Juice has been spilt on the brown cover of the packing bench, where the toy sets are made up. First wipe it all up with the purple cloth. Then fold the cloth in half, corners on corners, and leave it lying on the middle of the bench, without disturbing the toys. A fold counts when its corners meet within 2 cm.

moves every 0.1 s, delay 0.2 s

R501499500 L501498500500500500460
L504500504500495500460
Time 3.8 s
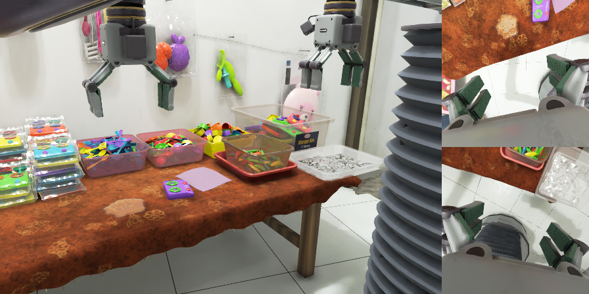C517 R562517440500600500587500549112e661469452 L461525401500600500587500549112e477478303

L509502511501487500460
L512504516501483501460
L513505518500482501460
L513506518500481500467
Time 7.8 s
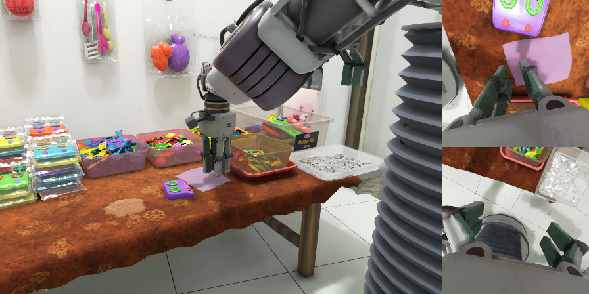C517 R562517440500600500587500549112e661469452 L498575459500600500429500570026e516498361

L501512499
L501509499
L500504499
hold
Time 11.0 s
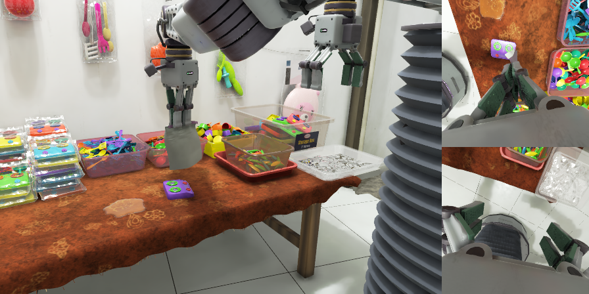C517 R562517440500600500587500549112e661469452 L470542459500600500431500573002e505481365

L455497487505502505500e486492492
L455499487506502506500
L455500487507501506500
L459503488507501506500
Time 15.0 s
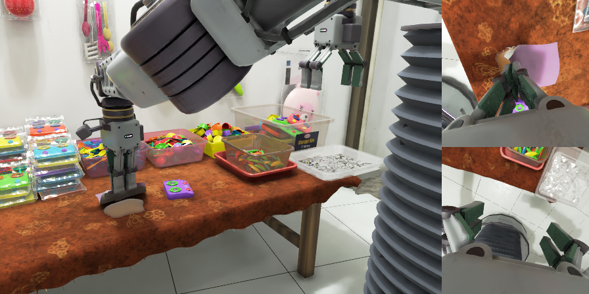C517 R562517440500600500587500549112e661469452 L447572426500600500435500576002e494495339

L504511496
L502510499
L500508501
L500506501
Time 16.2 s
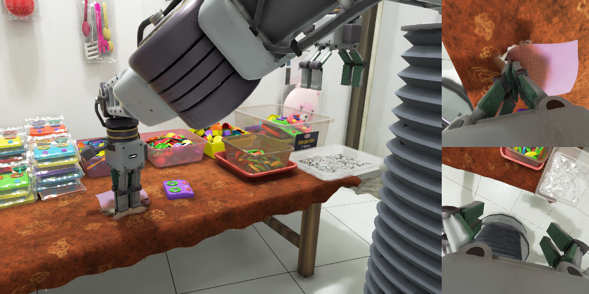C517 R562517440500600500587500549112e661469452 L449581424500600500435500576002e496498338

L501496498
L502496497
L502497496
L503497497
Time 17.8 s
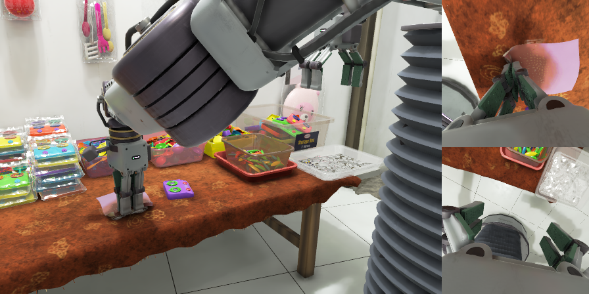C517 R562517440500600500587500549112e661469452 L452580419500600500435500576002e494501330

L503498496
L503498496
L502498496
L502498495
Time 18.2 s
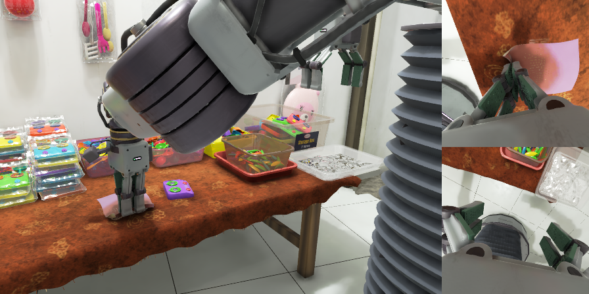C517 R562517440500600500587500549112e661469452 L453580417500600500435500576002e493501327

L503498495
L503498495
L502498496
L502498495
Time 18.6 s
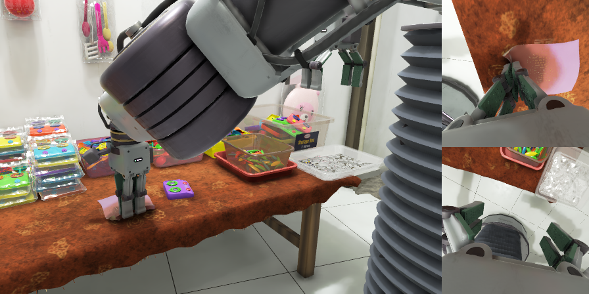C517 R562517440500600500587500549112e661469452 L454580415500600500435500576002e493502324

L503498495
L503498495
L502498495
L502498495
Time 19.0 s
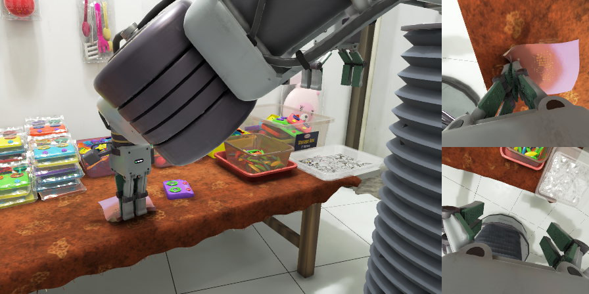C517 R562517440500600500587500549112e661469452 L455580413500600500435500576002e492503322

L503498495
L503498495
L503499495
L503498495
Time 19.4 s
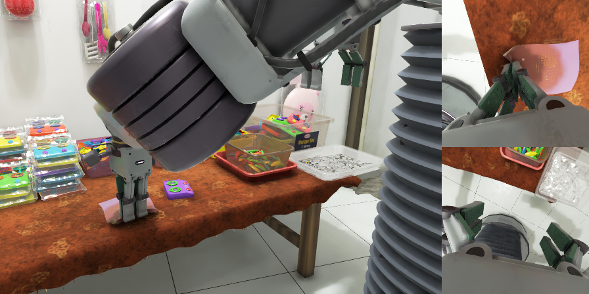C517 R562517440500600500587500549112e661469452 L456579411500600500435500576002e492503319

L502498495
L502498495
L503498495
L503498495
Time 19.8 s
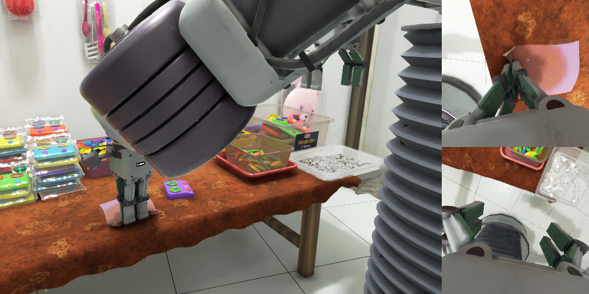C517 R562517440500600500587500549112e661469452 L456580409500600500435500576002e492503317

L502498495e498498497
L502498495e497497497
hold
hold
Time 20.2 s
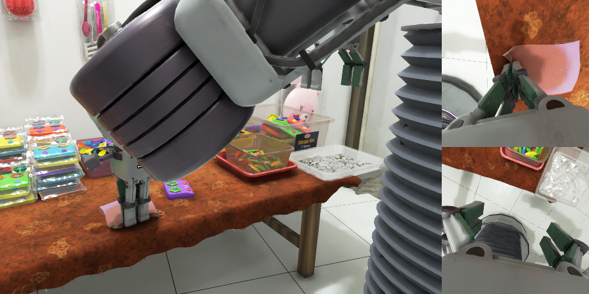C517 R562517440500600500587500549112e661469452 L457579407500600500435500576002e491502314

hold
L501498498
L502498496
L503498495
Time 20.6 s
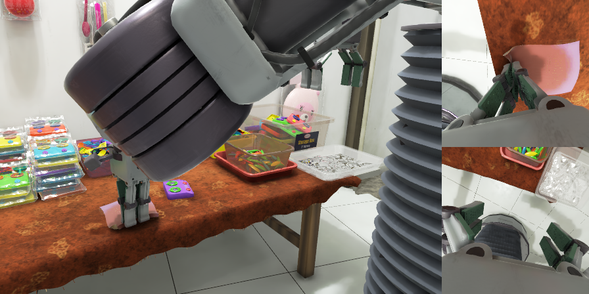C517 R562517440500600500587500549112e661469452 L458580406500600500435500576002e491502314

L503498495
L503498495
L503498495
L504498495
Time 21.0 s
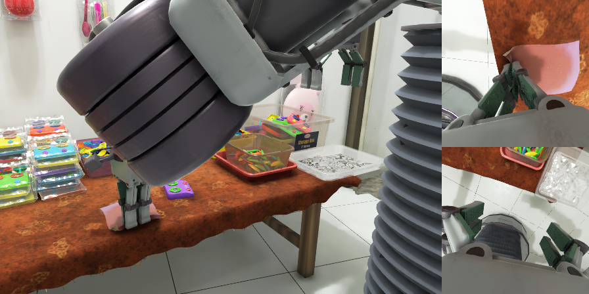C517 R562517440500600500587500549112e661469452 L458580404500600500435500576002e490502311

L503498496
L503499496
L503499495
L503498495
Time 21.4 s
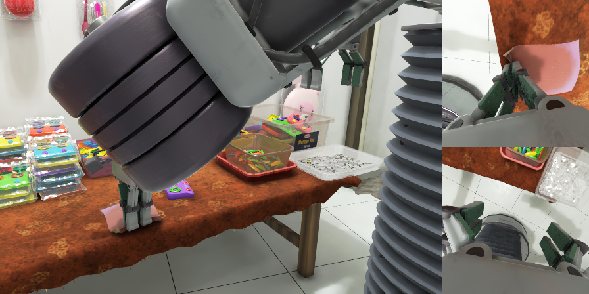C517 R562517440500600500587500549112e661469452 L459579403500600500435500576002e490502309

L503498495
L503498495
L503498496
L503498496
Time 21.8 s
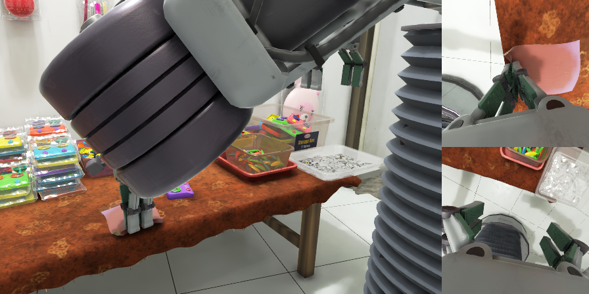C517 R562517440500600500587500549112e661469452 L461580401500600500435500576002e490502307

L503498495
hold
hold
hold
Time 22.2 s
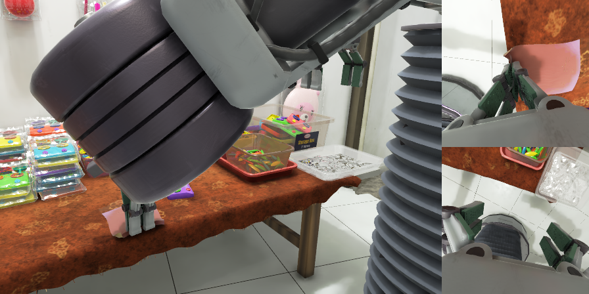C517 R562517440500600500587500549112e661469452 L462580399500600500435500576002e490502305

L501498499
L501498498
L502498498
L502498498
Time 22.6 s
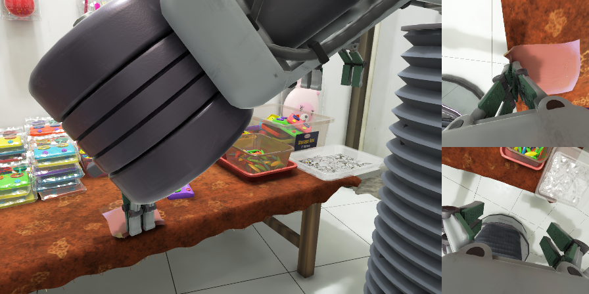C517 R562517440500600500587500549112e661469452 L462580399500600500435500576002e490502304

L502498497
hold
L502499498
L502499498
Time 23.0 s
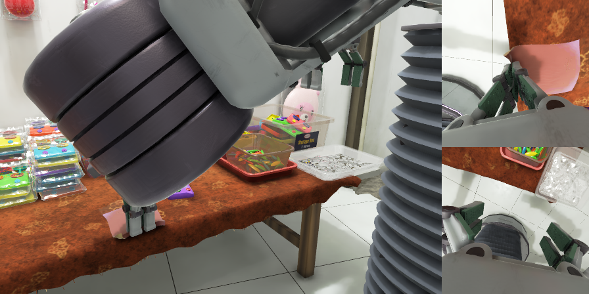C517 R562517440500600500587500549112e661469452 L462579398500600500435500576002e490502303

L502498497
L502498497
L502498498
L502498498
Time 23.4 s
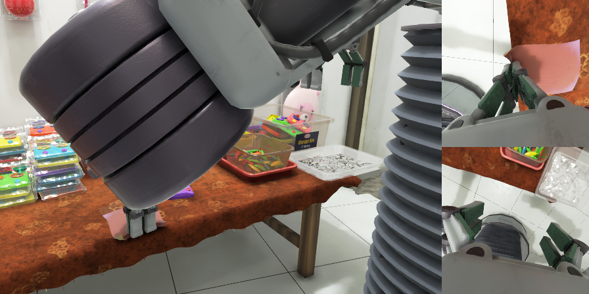C517 R562517440500600500587500549112e661469452 L463580397500600500435500576002e490502302

hold
L501498497
L501498497
L502498498
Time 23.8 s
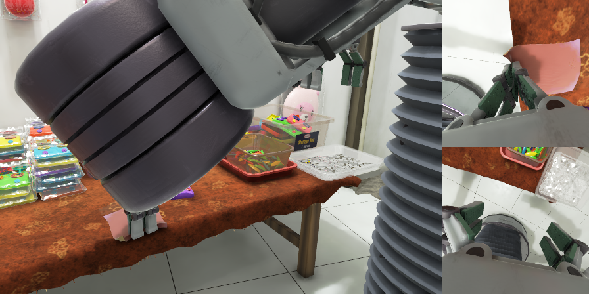C517 R562517440500600500587500549112e661469452 L463580397500600500435500576002e490502302

L502498499
hold
hold
L499490502500500499500
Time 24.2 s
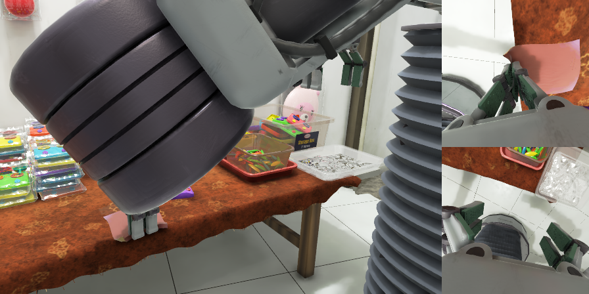C517 R562517440500600500587500549112e661469452 L464580396500600500435500576002e490502301

L497481506499501499500
L495479510499501499500
L495483514498502499500
L493487516498502498500
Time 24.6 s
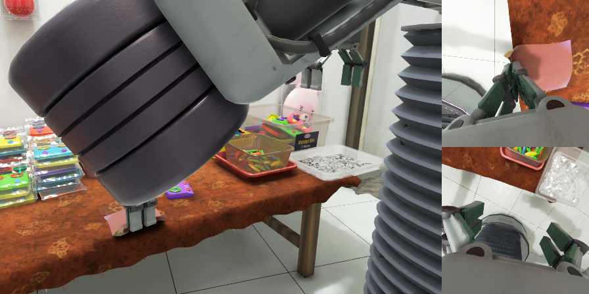C517 R562517440500600500587500549112e661469452 L462574398501600499435502576002e489501303

L492489518497502498500
L491493519497502498500
L491496520498502498500
L491500519498502499500
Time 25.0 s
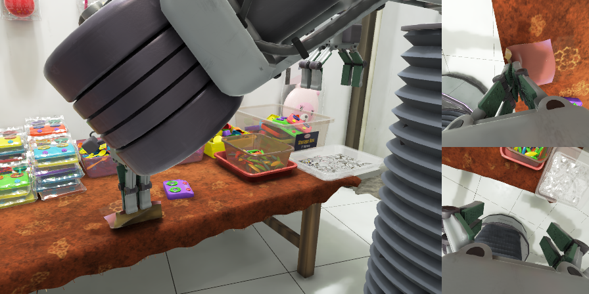C517 R562517440500600500587500549112e661469452 L458570406504600495438507578002e489500315

L492503518497502499500
L493506516497502499500
L494507514498502499500
L496509510
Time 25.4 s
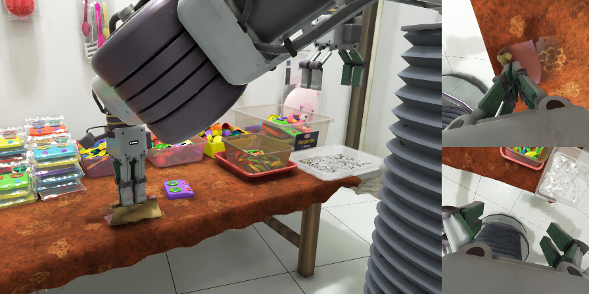C517 R562517440500600500587500549112e661469452 L454572414507599490441512579002e492498330

L497509507500501500500
L498509504
L499509502
L500505501
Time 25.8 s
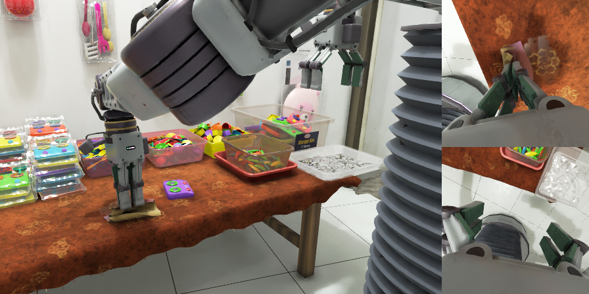C517 R562517440500600500587500549112e661469452 L452577418509599489442514580002e495497338

hold
hold
hold
hold
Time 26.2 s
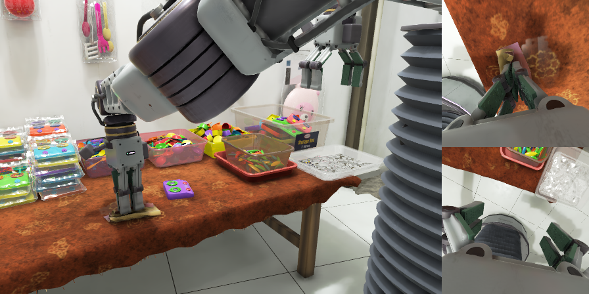C517 R562517440500600500587500549112e661469452 L452579418508599489442514580002e495497339

hold
hold
L502499500
hold
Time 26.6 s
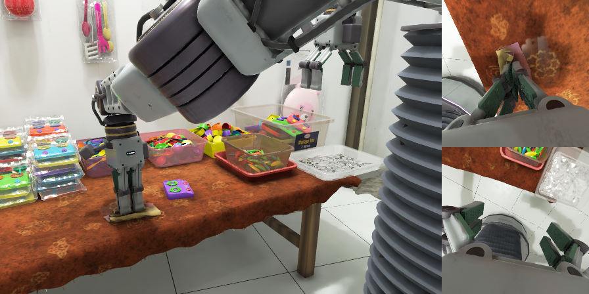C517 R562517440500600500587500549112e661469452 L452579418508599489442514580002e495497339

hold
hold
L501497500500500500514
hold
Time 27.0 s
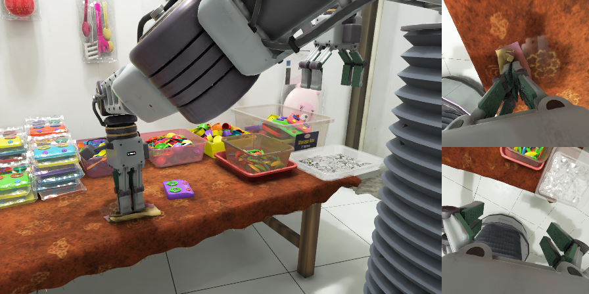C517 R562517440500600500587500549112e661469452 L452579418508599489442514580002e496497339

L501498499
hold
hold
hold
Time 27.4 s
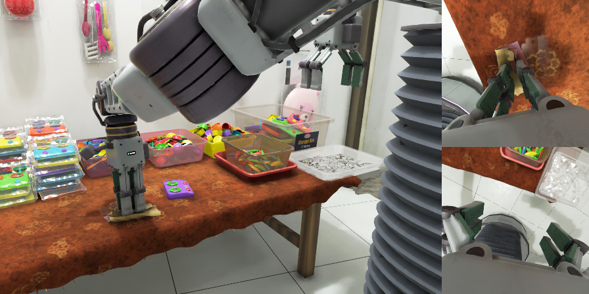C517 R562517440500600500587500549112e661469452 L452579418508599489442514580016e496497339

L499497502501500501500
L497497505503500503500
L496496507506500504500
L495497507507500505500
